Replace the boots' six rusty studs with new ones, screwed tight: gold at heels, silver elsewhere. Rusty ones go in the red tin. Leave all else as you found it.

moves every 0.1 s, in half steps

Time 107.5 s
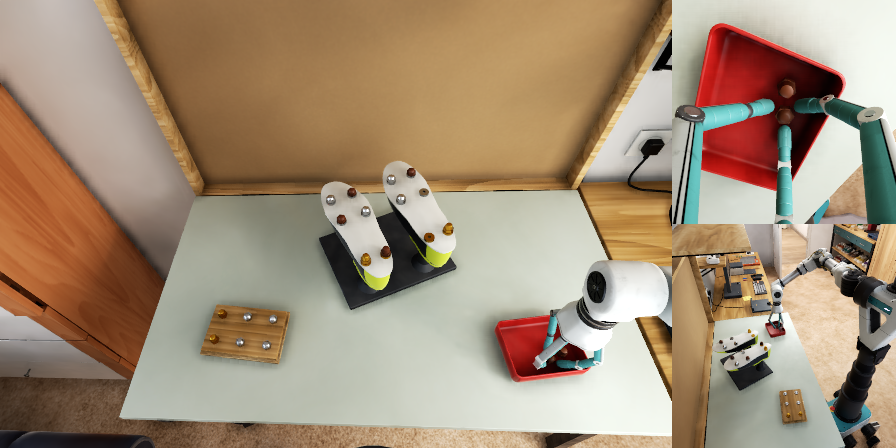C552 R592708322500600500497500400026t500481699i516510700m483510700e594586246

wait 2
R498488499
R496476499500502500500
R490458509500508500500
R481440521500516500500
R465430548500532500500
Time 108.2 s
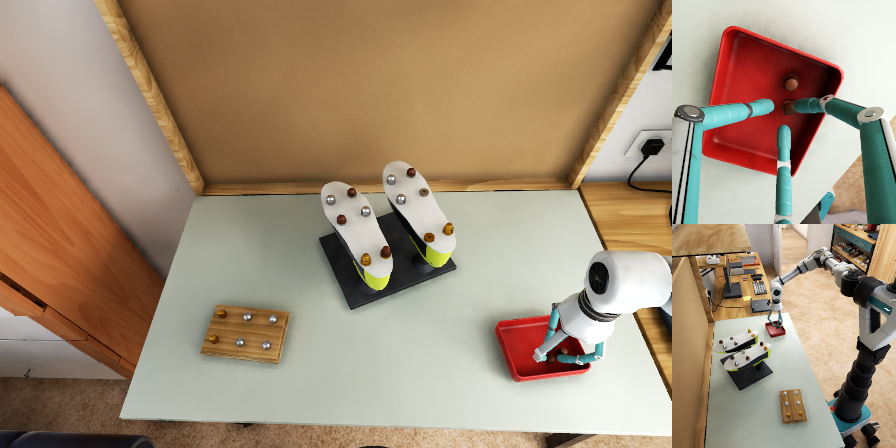C552 R591702324500600500492500400025t500481699i516510700m483509700e594586245

R450424573500548500500
R435424595500564500500
R428424607500572500500
R423424612500576500500
R421424613500578500500
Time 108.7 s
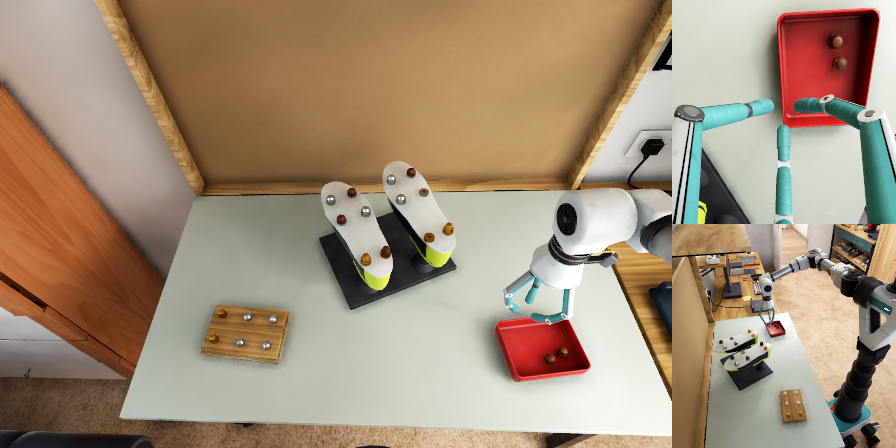C552 R579688343500600500451500413025t500481699i516510700m483509700e593586257

R421424613500578500500
R421424613500578500500
R421424613500578500500
R421424613500578500500
R423424612500578500500
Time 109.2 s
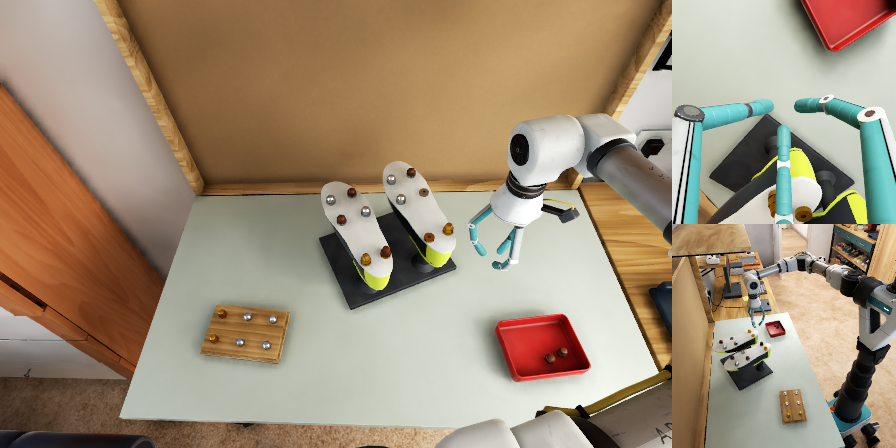C552 R564674365499600500413499450025t500481699i516510700m483509700e589587278

R423424612500578500500e452488618
R423424612500578498500e443480616
R421426613500578498500e435476616
R422432615501578498500e426476616
R420444615502578500500
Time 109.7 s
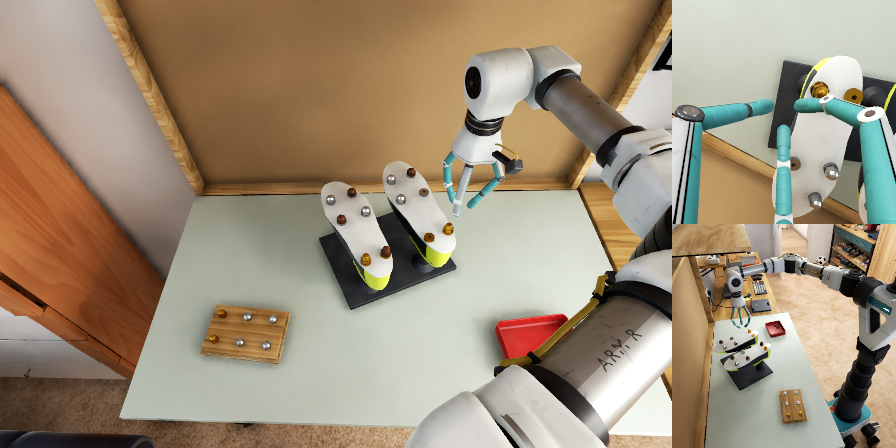C552 R549660388500600499400500500025t500481699i516510700m483509700e577584301

R419464620502578500500
R417486620502578500500
R419504620502576500500
R421514613502572500500
R434514591502558500500
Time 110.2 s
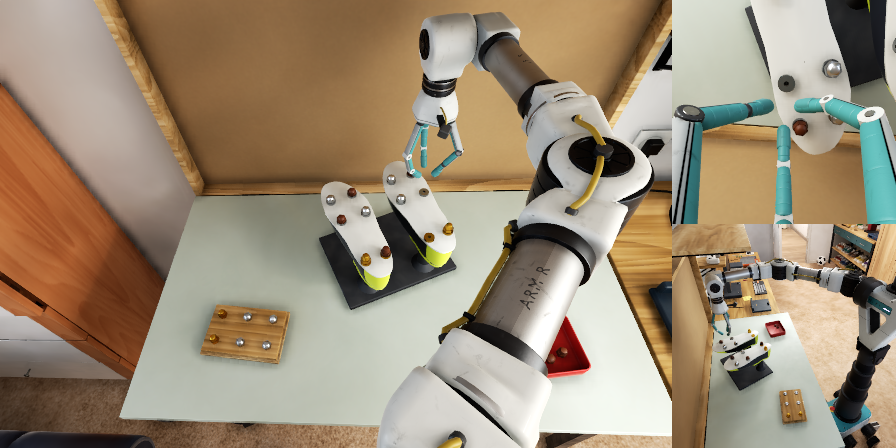C552 R534659412500600499413500549025t500481699i516510700m483509700e557583323

R451510566502544500500
R472506536
R487502516
R495500503502504500500
hold
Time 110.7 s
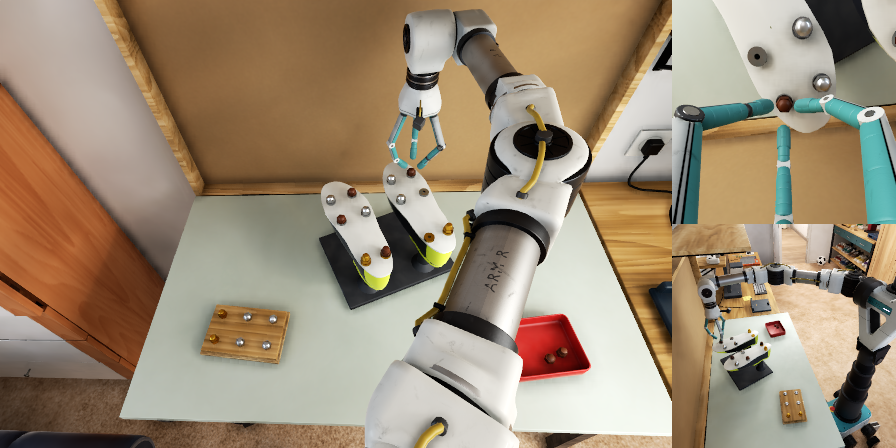C552 R529661419500600500421500562025t500481699i516510700m483509700e546584330

R497496497
hold
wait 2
R499496496
R500496494
hold
